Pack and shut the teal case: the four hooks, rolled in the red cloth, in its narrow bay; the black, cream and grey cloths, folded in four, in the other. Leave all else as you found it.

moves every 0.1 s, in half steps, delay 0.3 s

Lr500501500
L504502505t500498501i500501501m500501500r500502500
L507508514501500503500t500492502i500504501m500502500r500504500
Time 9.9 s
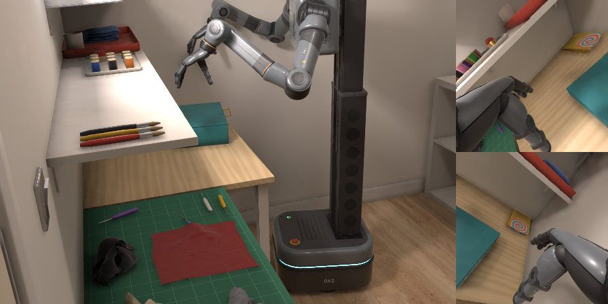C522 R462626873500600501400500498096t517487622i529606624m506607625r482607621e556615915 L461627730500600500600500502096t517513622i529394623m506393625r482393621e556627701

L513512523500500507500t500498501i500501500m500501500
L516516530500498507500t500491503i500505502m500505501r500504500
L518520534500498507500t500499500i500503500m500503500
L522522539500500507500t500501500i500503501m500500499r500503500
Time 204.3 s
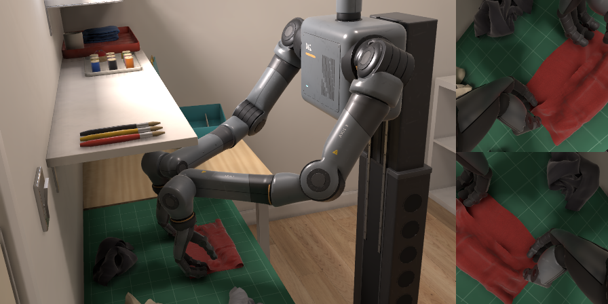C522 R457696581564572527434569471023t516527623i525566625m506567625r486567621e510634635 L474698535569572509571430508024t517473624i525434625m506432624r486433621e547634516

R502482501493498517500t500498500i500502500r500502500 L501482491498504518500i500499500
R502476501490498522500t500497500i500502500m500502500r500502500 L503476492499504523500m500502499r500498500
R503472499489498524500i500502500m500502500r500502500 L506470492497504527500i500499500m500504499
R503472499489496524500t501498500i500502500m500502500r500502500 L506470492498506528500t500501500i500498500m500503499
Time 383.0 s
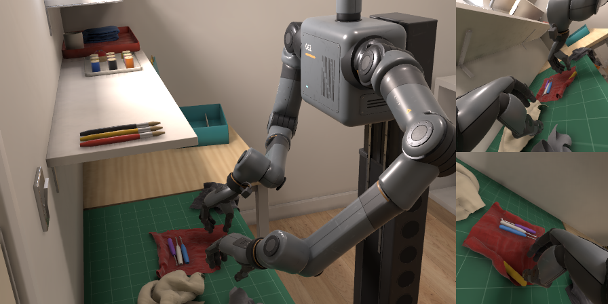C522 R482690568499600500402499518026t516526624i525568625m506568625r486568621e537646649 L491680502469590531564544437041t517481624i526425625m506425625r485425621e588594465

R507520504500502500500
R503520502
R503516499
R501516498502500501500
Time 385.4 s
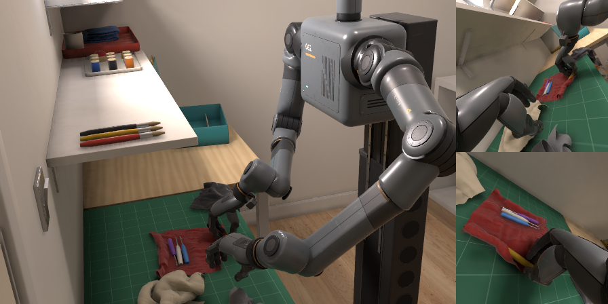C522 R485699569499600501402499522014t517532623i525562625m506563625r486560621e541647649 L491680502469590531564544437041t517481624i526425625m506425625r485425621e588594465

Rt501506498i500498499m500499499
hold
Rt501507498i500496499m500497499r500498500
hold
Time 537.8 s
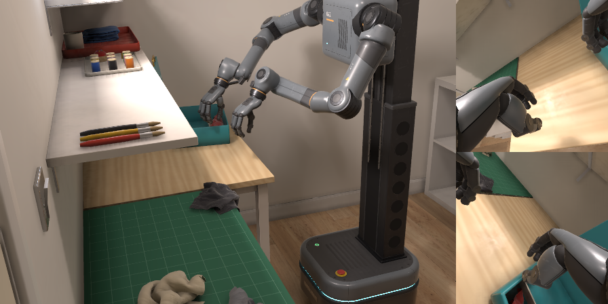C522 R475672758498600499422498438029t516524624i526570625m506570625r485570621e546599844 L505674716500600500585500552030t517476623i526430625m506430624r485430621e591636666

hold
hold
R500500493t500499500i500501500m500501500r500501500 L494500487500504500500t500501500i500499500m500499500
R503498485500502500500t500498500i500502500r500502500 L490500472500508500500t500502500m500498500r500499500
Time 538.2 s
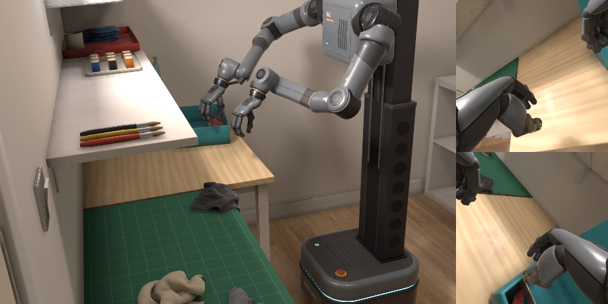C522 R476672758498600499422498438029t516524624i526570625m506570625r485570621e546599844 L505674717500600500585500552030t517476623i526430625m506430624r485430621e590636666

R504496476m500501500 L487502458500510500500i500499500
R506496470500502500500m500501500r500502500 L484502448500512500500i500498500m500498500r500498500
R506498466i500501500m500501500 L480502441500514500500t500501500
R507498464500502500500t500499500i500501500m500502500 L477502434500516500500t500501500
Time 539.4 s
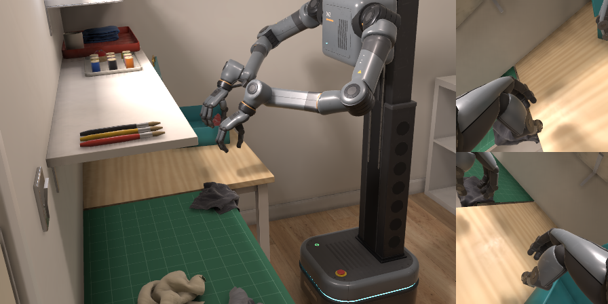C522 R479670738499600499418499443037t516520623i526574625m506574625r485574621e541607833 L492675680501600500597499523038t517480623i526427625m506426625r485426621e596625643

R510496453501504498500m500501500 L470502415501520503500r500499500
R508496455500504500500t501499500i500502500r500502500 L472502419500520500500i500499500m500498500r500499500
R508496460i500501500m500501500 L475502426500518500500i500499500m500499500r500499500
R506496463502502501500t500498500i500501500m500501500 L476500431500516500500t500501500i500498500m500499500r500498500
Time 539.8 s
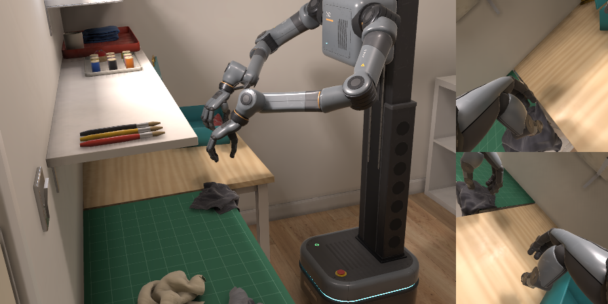C522 R481669727500600500416500445040t516519623i526575625m506575625r485575621e539611825 L485676661500600500600500506040t517481623i526425625m506425625r485425621e596618636

R505496467500504500500i500501500m500501500e488502471 L481502439500516500500m500499500
R507496471t500498500m500502500r500501500 L482502447500514500500t500502500
R506498477i500501500 L485500458500510500500i500499500m500499500r500499500
R502498482 L487498469499508502500
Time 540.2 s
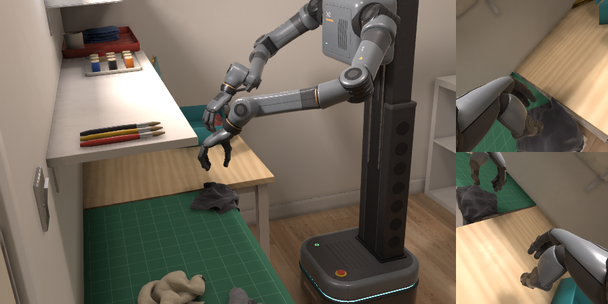C522 R483668718500600500415500447042t517518623i526576625m506576625r485577621e537614818 L480676644500600500600500492043t517482623i526424625m506424625r485424621e592611633

R501498491500502500500 L494498484
L499500494500502500500
hold
hold
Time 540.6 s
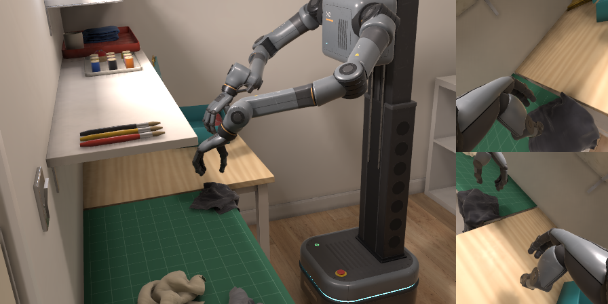C522 R484668714500600500414500448045t517516623i526577625m506578625r485577621e535614813 L477676636500600500599500484045t516484623i526423625m506423625r485422621e588608633

R501500498 L503500499 B501500499
B509500499
B523500500
B536500500
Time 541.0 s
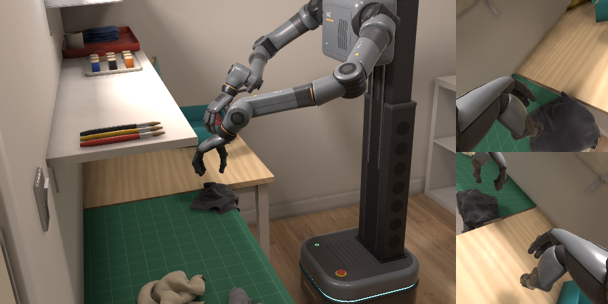C522 R484668714500600500414500449045t517516623i526577625m506578625r485577621e535614813 L477676636500600500599500484045t516484623i526423625m506423625r485422621e588607633

B539500500
B533500500
R502500501 B518500500
hold
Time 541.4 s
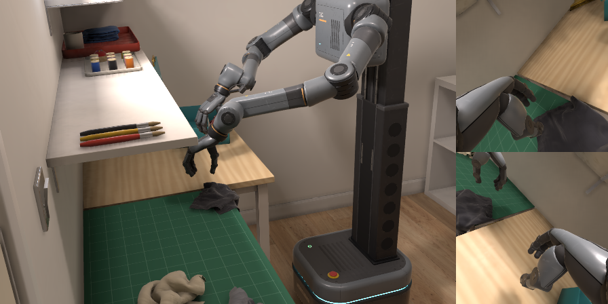C522 R474667711500600500414500449045t517516623i526577625m506578625r485577621e527614810 L467675633499600500599501484045t516484623i526423625m506423625r485422621e579608631

hold
hold
R514494504501500503500
hold
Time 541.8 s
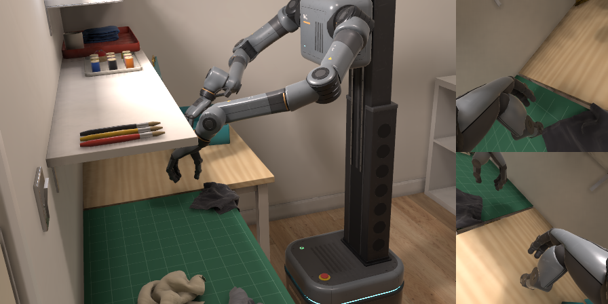C522 R464669708501600500414501449045t517516623i526577625m506578625r485577621e518614808 L457677630501600500599499484045t516484623i526423625m506423625r485422621e571607627

hold
hold
hold
hold
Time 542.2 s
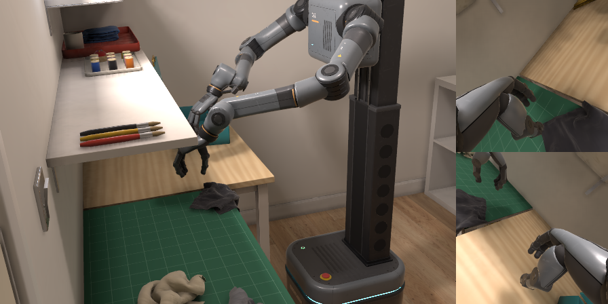C522 R468667709499600500414499449045t517516623i526577625m506578625r485577621e518614808 L461675631499600500599501484045t516484623i526423625m506423625r485422621e571607628

L509494501
L505508496500502500500
L505520489500504500500
R496504499 L511526483500504500500
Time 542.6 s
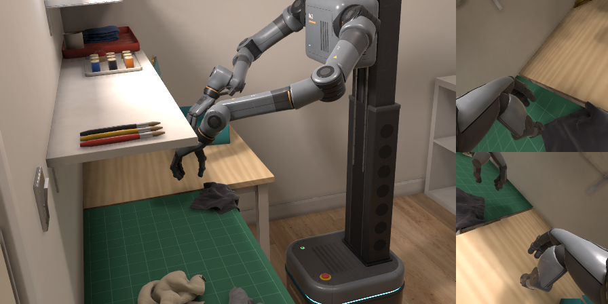C522 R467668709500600500414500449045t517516623i526577625m506578625r485577621e518614808 L460676631500600500599500484045t516484623i526423625m506423625r485422621e570608628

L519526482500506500500
L524528482500508500500
L522530481500508500500t500499500i500501500m500501500r500501500
L517534482500506500500
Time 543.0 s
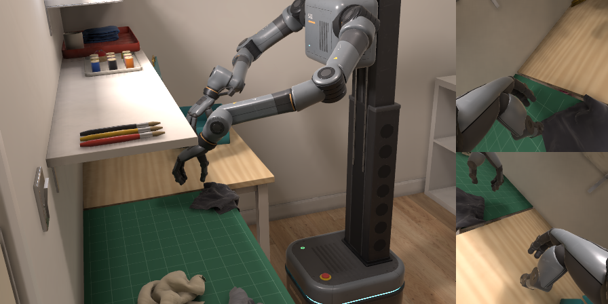C522 R466669709500600500414500449045t517516623i526577625m506578625r485577621e518614808 L462680628500600500598500481045t516484623i526423625m506423625r485422621e572608628

L514534483500506500500
L514532486500506500500
L511526491
L506522494500502500500
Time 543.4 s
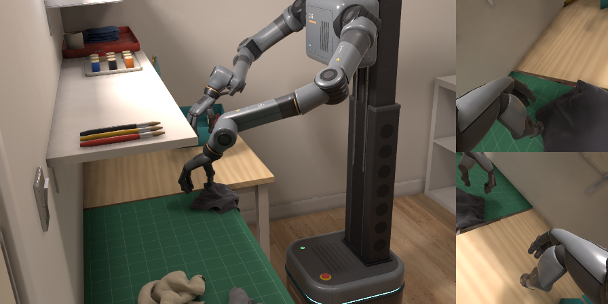C522 R467668709500600500414500449045t517516623i526577625m506578625r485577621e518614808 L466687624500600500597500475044t517483623i526423625m506423625r485423621e573610628

L503522495500502500500
L502522497
L501522498500502500500
L502520497
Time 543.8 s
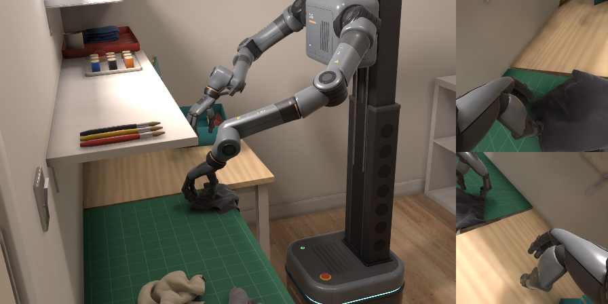C522 R467668709500600500414500449045t517516623i526577625m506578625r485577621e518614808 L469693622500600500596500473044t517483623i526423625m506424625r485423621e572612630

L501516498
L501514498
L501510498
hold
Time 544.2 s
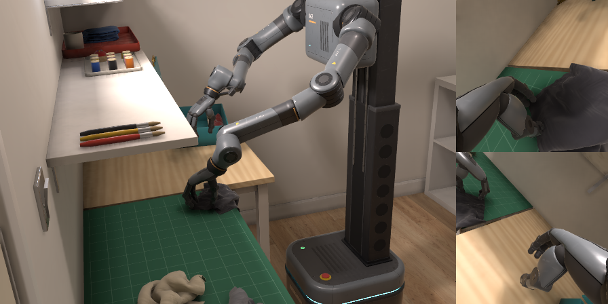C522 R467668709500600500414500449045t517516623i526577625m506578625r485577621e518614808 L469698621500600500596500472044t517483623i526423625m506424625r485423621e570614633

hold
L500500500
hold
Li500501500m500501500r500501500
Lt500497500i500502500r500505500
L502498501t501492499i500505499m500502499r501506500
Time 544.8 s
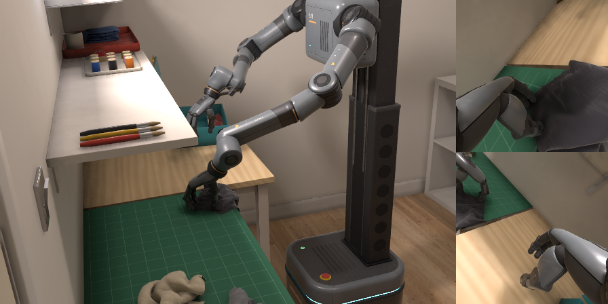C522 R467668709500600500414500449045t517516623i526577625m506578625r485577621e518614808 L469700621500600500596500472044t517483623i526423625m506424625r485423621e569614634

Lt501486498i499508499m500504499r500505500
Lt500501500i500499500m500501500r500498500
Lt500503501i500499501r500498500
Lm500500501
L500498500i500501500r500501500
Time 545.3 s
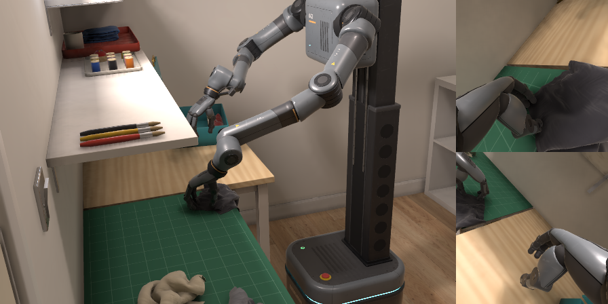C522 R467668709500600500414500449045t517516623i526577625m506578625r485577621e518614808 L469700621500600500596500472033t517476623i526428624m506426624r485429621e569614634

Lt500499500i500502499r500504500
Lt500494499i500504499m500501499r501506500
Lt500497500i500503500m500503500r500503500
Lt500497500i500501500m500502500r500503500
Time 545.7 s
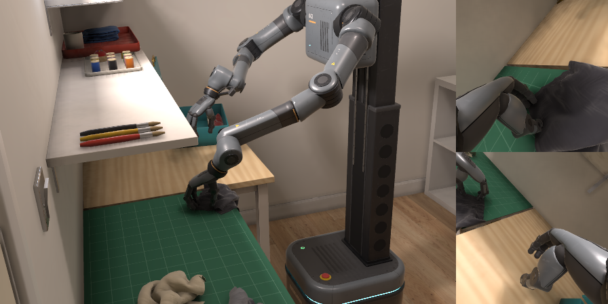C522 R467668709500600500414500449045t517516623i526577625m506578625r485577621e518614808 L469700621500600500596500472036t517479623i526427625m506426625r485427621e569614634

Lt501489498i500506499m500504499r500503500
L502498501t499500500i500501500m500501500r500501500
Lt500494499i500504500m500503500r500503500
Lt499503501i500500501m500501501r500500499
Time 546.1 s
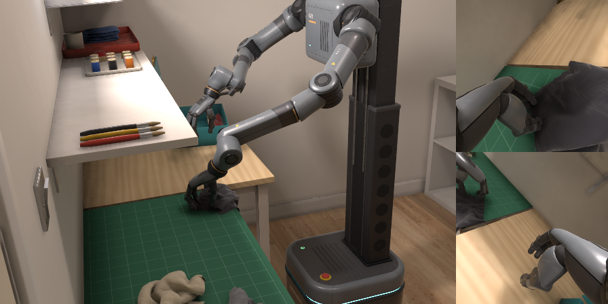C522 R467668709500600500414500449045t517516623i526577625m506578625r485577621e518614808 L469700621500600500596500472029t517475623i526431624m506429625r486432621e570614634

Lt500499500i500501500m500501500r500503500
Lt501491498i500506499m500503499r500503500
Lt500502501i500501500m500502500r500501500
Lt500497500i500502500m500502500
Lt499504502i500498501
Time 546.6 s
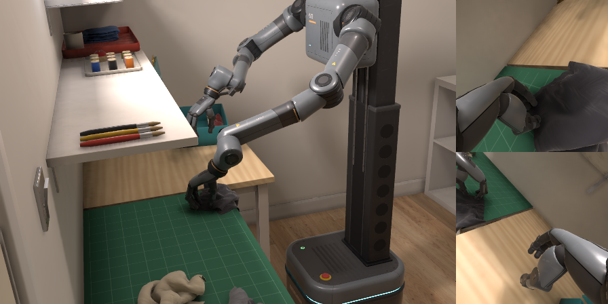C522 R467668709500600500414500449045t517516623i526577625m506578625r485577621e518614808 L469699621500600500596500472022t517471623i525434625m506431625r486435621e570614634

Lt500498500i500502500
Lt501491497i500506498m500503499r500502500
Lt500499500i500502500m500504500
Lt500496499i500501500m500501500
Lt499505502i500498501m500501501
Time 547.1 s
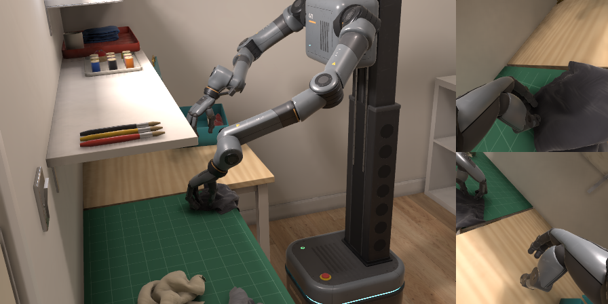C522 R467668709500600500414500449045t517516623i526577625m506578625r485577621e518614808 L469699621500600500596500472016t517468623i525437624m506434624r486436621e570614634

Lt500500501i500501500r500502500
Lt501492498i500505499m500503499
Lt500501500i500499500m500501500r500502500
Lt500494498i500503499m500503499
Lt499502502i500500501m500502501r500502500
Lt500502500i500499500m500499500r500502500
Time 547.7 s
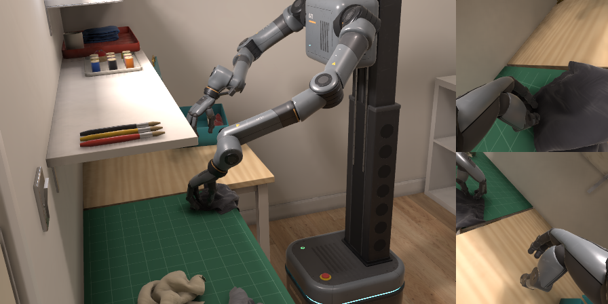C522 R467668709500600500414500449045t517516623i526577625m506578625r485577621e518614808 L469699621500600500596500472009t517464623i525441624m506437625r486439621e570614634

Lt501494498i500503499m500502499r500502500
Lt500501500i500501500m500503500
Lt500495499i500502500m500502500
Lt501489496i500506498m500503499
Lt500502501i500500501m500502500r500502500
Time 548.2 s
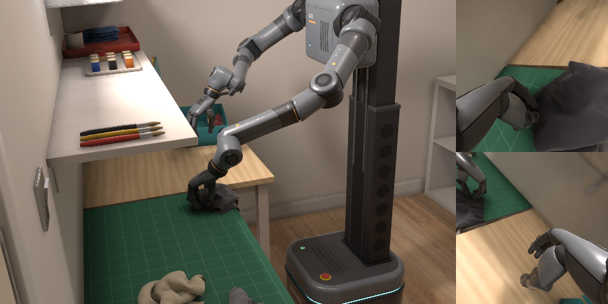C522 R467668709500600500414500449045t517516623i526577625m506578625r485577621e518614808 L469699621500600500596500472003t517460622i524443623m506440624r486442621e570614634

Lt500503502i500501501m500504500r500504500
Lt500503503i500502501m500503501r500505500
Lt500499501i500505500m500504500r500505500
Lt500499500i500501500m500500501
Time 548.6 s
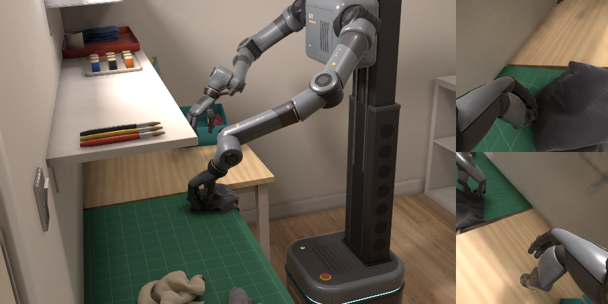C522 R467668709500600500414500449045t517516623i526577625m506578625r485577621e518614808 L469699621500600500596500472000t517458622i524444624m506443624r487443621e570614634

Lt501490497i500506498m500503499
Lt502481492i499511495m500505497
Lt503475488i499515493m500508496
Lt502485494i499510496m500504498
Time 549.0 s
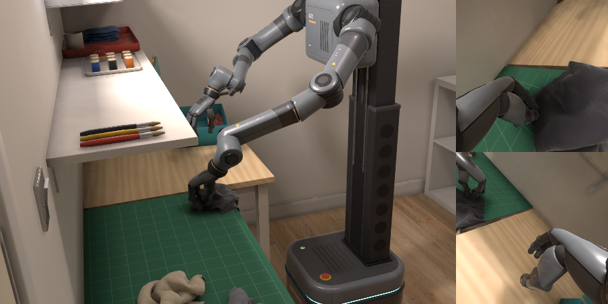C522 R467668709500600500414500449045t517516623i526577625m506578625r485577621e518614808 L469699621500600500596500472000t517460624i524446625m506446625r487448621e570614634

L500498500t501495498i500505498m500501500
Lt501502500i500501500m500499501
Li500501500
L503498499
L503494499
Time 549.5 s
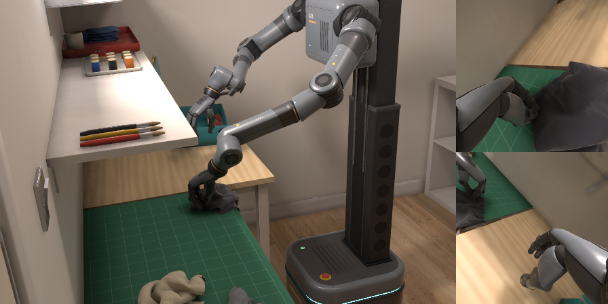C522 R467668709500600500414500449045t517516623i526577625m506578625r485577621e518614808 L469699621500600500596500472000t516456622i524447624m506448624r487449621e570614634

L502490501499500502500
L501486503501500503500
L503482502
L506478502502500504500
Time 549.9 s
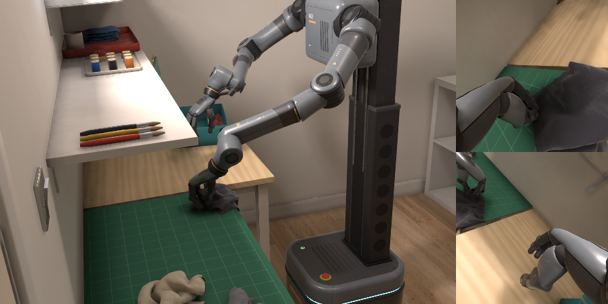C522 R467668709500600500414500449045t517516623i526577625m506578625r485577621e518614808 L470698621500600500596500472000t516458622i524447625m506447624r487449621e571614633

L505476503
L503476502501500503500
L503476502501500503500t500498500
L503480502501500503500t501497500i500502499e513488484
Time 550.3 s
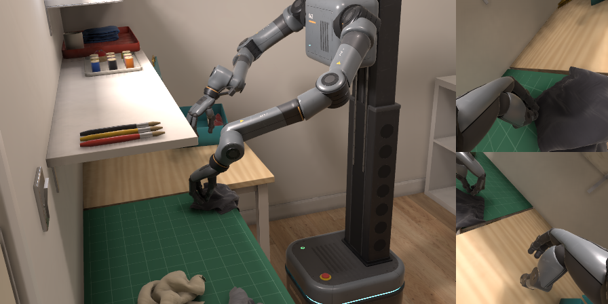C522 R467668709500600500414500449045t517516623i526577625m506578625r485577621e518614808 L470694622497600501596503472000t516458622i524447625m506447624r487449621e574613630

L502486504
L502492501502500501500
hold
hold
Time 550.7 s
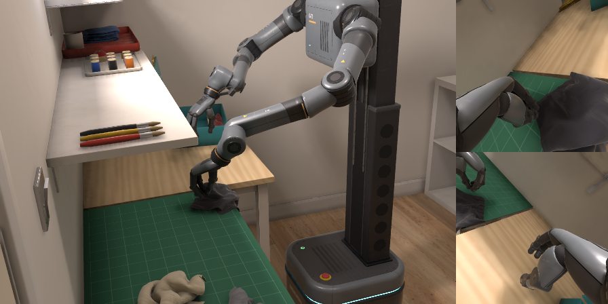C522 R467668709500600500414500449045t517516623i526577625m506578625r485577621e518614808 L471689622495600501596505472000t516458623i524447625m506447625r487449621e578611627

Li500503499
L497500501t501499499i500502499r500499500
L496500499t500501500i500500499m500499500r500497500
L496502499t500508501i501494500m500493500r499492500
L496504499499502497500t500505501i500497500m500496500r500495500
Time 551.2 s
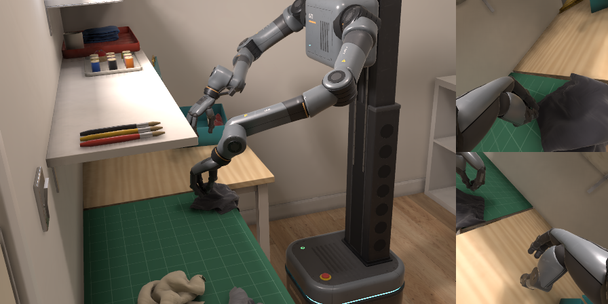C522 R467668709500600500414500449045t517516623i526577625m506578625r485577621e518614808 L471689622495600501596505472000t517458623i524446625m506447625r487449621e578611626

L494504498t500509500i501493500m500492500r499492500
L494504498498500499500t500503500i500498500m500498500r500498500
L494504498498500499500t500507500i501493500m500493500r499493500
L494506498499500497500t500503500i500497500m500498500r500497500
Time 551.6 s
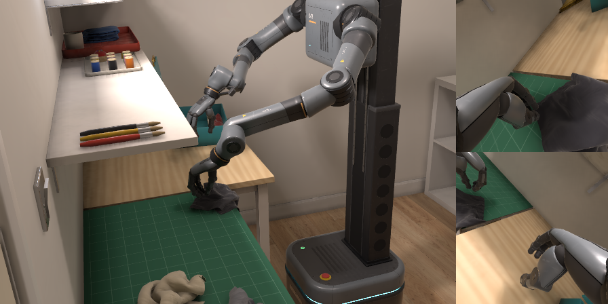C522 R467668709500600500414500449045t517516623i526577625m506578625r485577621e518614808 L470689622496600501596505471004t517463624i524443624m506443625r487443621e577611627

L494506498499500497500t500508500i501493500m500493500r499493500
L494508498499500497500t500502500i500498500m500498500r500498500
L493508500499500497500t500507500i501493501m500493500r499494500
L494508498t500502500i500498500m500498500r500498500
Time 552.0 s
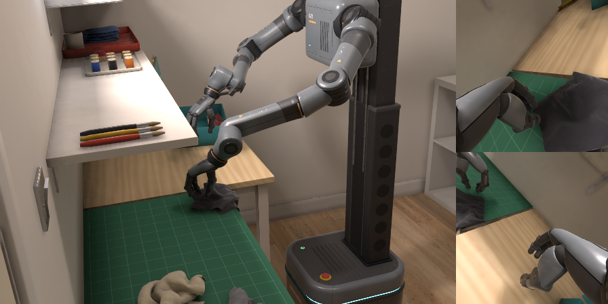C522 R467668709500600500414500449045t517516623i526577625m506578625r485577621e518614808 L469690622497600501596503471016t516469624i525437624m506437625r486437621e574611629

L497508498498500499500t500507500i501493500m500493500r499493500
L497508501t500502500i500498500m500499500r500498500
L498508499t500507500i501493500m500494500r499494500
L498508499m500495500r500495500
